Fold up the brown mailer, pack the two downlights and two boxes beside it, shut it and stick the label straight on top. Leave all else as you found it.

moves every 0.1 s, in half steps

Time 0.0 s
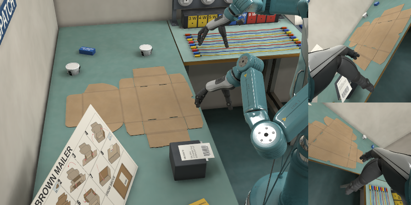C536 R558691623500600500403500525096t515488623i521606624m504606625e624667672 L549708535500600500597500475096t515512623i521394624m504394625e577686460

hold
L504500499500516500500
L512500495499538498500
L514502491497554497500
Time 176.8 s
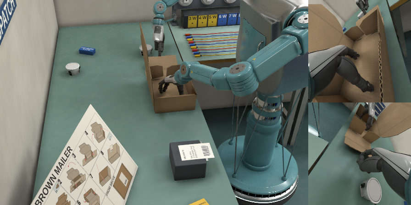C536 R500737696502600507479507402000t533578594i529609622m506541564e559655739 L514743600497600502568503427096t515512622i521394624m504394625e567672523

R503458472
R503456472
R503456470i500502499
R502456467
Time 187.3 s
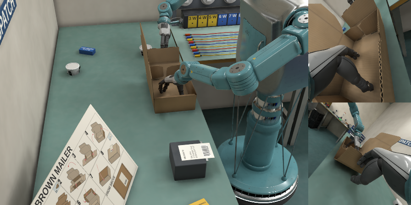C536 R507723668496591459490458410042t515518624i521575625m504575625e562655741 L514743600498600501568502427096t515511622i521394624m504393625e567672524

R507494426475492502500 Lm500508503
R507504428473492502500
R503512443471492501500m500501500
R501520461469494501500i501501501e511586478
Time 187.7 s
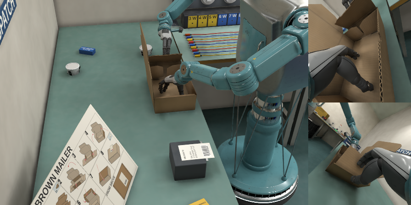C536 R509723653497580440496440420041t515518624i521574625m504575626e559664737 L514743600497600502568503427096t515510622i521394624m504393625e568672523

R492526471471494501500e507588469
R484528472473494502500i501501501e500580459
R488518464482494500500e495560462
R498508458492494500500i499499500e494540472 Lm501509502
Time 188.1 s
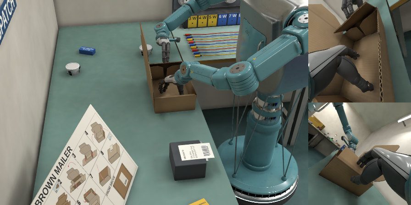C536 R507725646500568427500427432043t515518624i522577626m504576626e559680730 L514743600497600502568503427096t515510622i521394624m504393625e568672523

R504502458500494500500i499498500e494526480
R503500462504494499500m500499500e496518483
R503502472515496499500i500498500e496504491
R501504480524498502500i500499499e494494501
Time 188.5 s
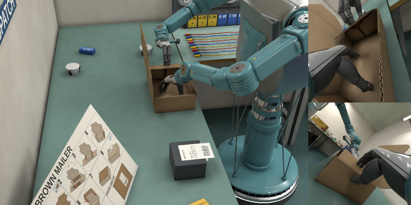C536 R508725639503573432502432427042t515518624i521575626m504574625e558684726 L514743600497600501568503427096t516511622i521394624m504394625e568672523

R499508485531500501500e491486504
R499512487531500501500t500501500
R498512491520500501500i500501500m500501500
hold
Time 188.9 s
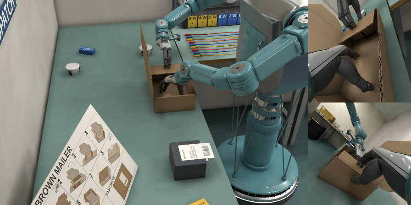C536 R508727638502584445503445416042t515517624i521575625m504575625e556681727 L514743600497600501568503427096t516511622i521394624m504394625e568672523

hold
Rt500502500 Lm500508501
hold
R499508496511500498500
R498510491527500500500m500500501
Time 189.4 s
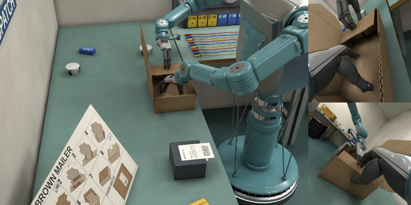C536 R508727638502587450503450413042t515518624i521575625m504575625e555680727 L514743600498600501568502427096t515511622i521394624m504393625e567672524

R498512489537500501500t500502500
R498514489541500500500
R498512491531500499500 Lm501509503
Rt500502500
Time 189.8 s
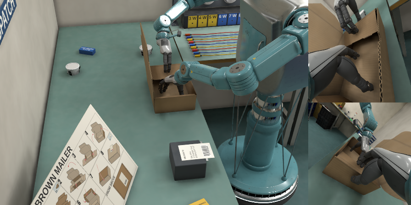C536 R508729637501596472503472404042t515518625i521575625m504576625e549674725 L514743600498600501568503427096t515510622i521394624m504393625e567672524

hold
hold
R499510496516498500500t500503499m499499500
R500514492535498500500
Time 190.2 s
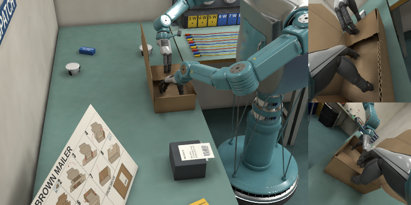C536 R508730636501598480504480402042t515518624i521575625m504576625e548673724 L514743600497600501568503427096t515511622i521394624m504393625e568672523

R500516492541500502500 Lm500509502
R498518491539500501500
R499514496525500500500
R498510500t501504500
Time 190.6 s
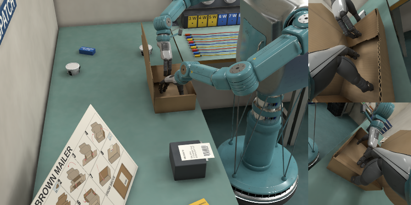C536 R508732636500600501504501400043t515517624i521575625m503576625e542671719 L514743600497600501568503427096t515511622i521394624m504393625e567672523

Rt500503500m501499500
Rt501506500i500497500m501498500
Rt501506500i500496500
R498510501503494505500m500497500
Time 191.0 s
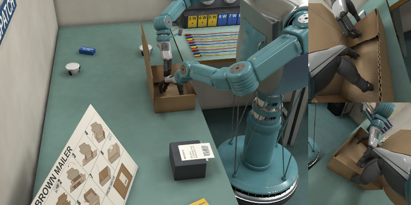C536 R508732636499600502504502400040t515519624i521572625m504575625e542671718 L514743600497600501568503427096t515511622i521394624m504394625e567672523

R498518501505486512500t500508499i500497499m500496499
R498522501505488512500t500509498i500496499m500495499
R499524506t500510498i500496499
R499522506502498500500t500510498i500497500 Lt502497500
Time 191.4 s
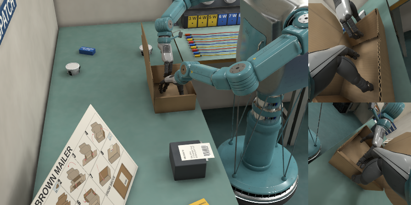C536 R508735637492600504510505401032t515523623i521569624m504570624e542671718 L514743600497600501568503427096t515511622i521394624m504394625e567672523

R499522506504498499500t500510499i500497500m500498500
R499520506502500499500t500510499i500496500m500497500 Lt502497501
R498518508499500498500t501511498i500494499m500497499
R498518508497500497500t501512497i500493499m500496499
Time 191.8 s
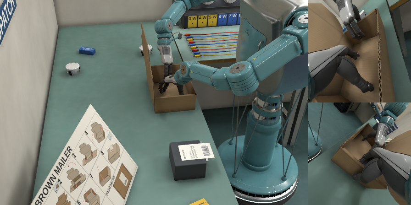C536 R507738638492600505510505401023t515528623i521565624m504567624e542672718 L513743600497600502568503427096t516511622i521394624m504394625e568672523

R498516508496500499500t501512498i500493499m500496500 Lm501508502
R498516508496500499500t501512498i499493499m500496500
R498518508t501513497i499491498m500496499
R498518508499500498500t501514496m500495498
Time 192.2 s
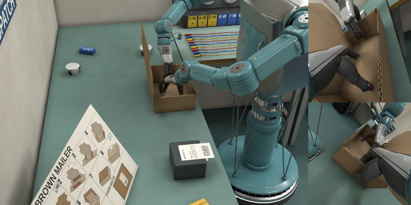C536 R507738638492600501510502401021t515529623i521565624m504566624e543673719 L514743600497600501568503427096t516510622i521394624m504393625e567672524

R498520508i500490498e501500502
R498522508t502515495i500489497
R498524508
Rt502518495m500495499
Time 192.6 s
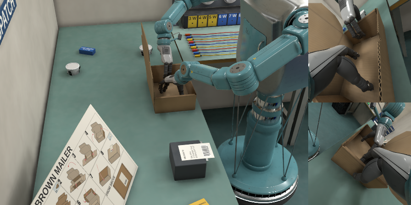C536 R507738638492600500510501401021t515529623i521565624m504566624e543672720 L514743600497600501568503427096t516510622i521394624m504393625e567672524

R500526510505498497500t502519494i499489497m500494499
hold
R500528508504500499500t502521493i499487496
hold
